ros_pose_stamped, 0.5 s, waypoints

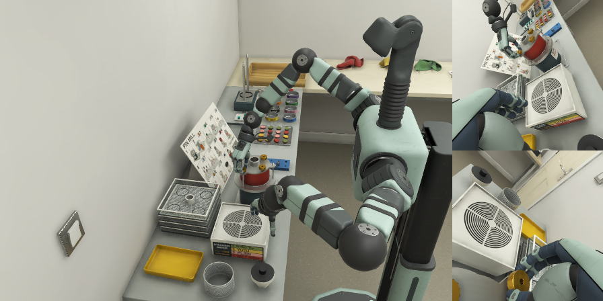R 524 -162 213, 0 -1 -100, 42 91 -1, 19, tips 13 21 104, 21 52 105, 5 53 105, -9 35 48. L 386 200 294, 0 0 -100, -50 87 0, 81, tips 13 11 103, 18 -89 104, 3 -90 105, -11 -90 102. Base. Camera 290 1048 1118, 20 -81 -55, -98 -20 -5
right_pose: {position: {x: 0.5240, y: -0.1621, z: 0.2133}, orientation: {x: 0.216, y: 0.976, z: -0.004, w: 0.003}}
right_gripper: {position: 0.0191}
right_thumb: {thumb_x: 0.0130, thumb_y: 0.0206, thumb_z: 0.1042}
right_index: {index_x: 0.0209, index_y: 0.0520, index_z: 0.1055}
right_middle: {middle_x: 0.0051, middle_y: 0.0526, middle_z: 0.1046}
right_ring: {ring_x: -0.0089, ring_y: 0.0353, ring_z: 0.0480}
left_pose: {position: {x: 0.3863, y: 0.2004, z: 0.2939}, orientation: {x: -0.257, y: 0.966, z: 0.001, w: 0.001}}
left_gripper: {position: 0.0806}
left_thumb: {thumb_x: 0.0129, thumb_y: 0.0110, thumb_z: 0.1031}
left_index: {index_x: 0.0177, index_y: -0.0892, index_z: 0.1042}
left_middle: {middle_x: 0.0029, middle_y: -0.0899, middle_z: 0.1049}
left_ring: {ring_x: -0.0110, ring_y: -0.0900, ring_z: 0.1018}
base: {forward: 0.0000, left: 0.0000, turn_left: 0.000}

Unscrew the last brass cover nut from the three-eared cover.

right_pose: {position: {x: 0.5222, y: -0.1613, z: 0.2129}, orientation: {x: -0.351, y: 0.936, z: -0.001, w: 0.000}}
right_gripper: {position: 0.0041}
right_thumb: {thumb_x: 0.0143, thumb_y: 0.0399, thumb_z: 0.0983}
right_index: {index_x: 0.0186, index_y: 0.0410, index_z: 0.1018}
right_middle: {middle_x: 0.0047, middle_y: 0.0439, middle_z: 0.1009}
right_ring: {ring_x: -0.0089, ring_y: 0.0359, ring_z: 0.0469}
left_pose: {position: {x: 0.3867, y: 0.2012, z: 0.2937}, orientation: {x: -0.257, y: 0.967, z: 0.001, w: 0.001}}
left_thumb: {thumb_x: 0.0130, thumb_y: 0.0103, thumb_z: 0.1033}
left_index: {index_x: 0.0177, index_y: -0.0896, index_z: 0.1039}
left_middle: {middle_x: 0.0030, middle_y: -0.0901, middle_z: 0.1049}
left_ring: {ring_x: -0.0109, ring_y: -0.0902, ring_z: 0.1018}
base: {forward: 0.0001, left: 0.0000, turn_left: 0.000}
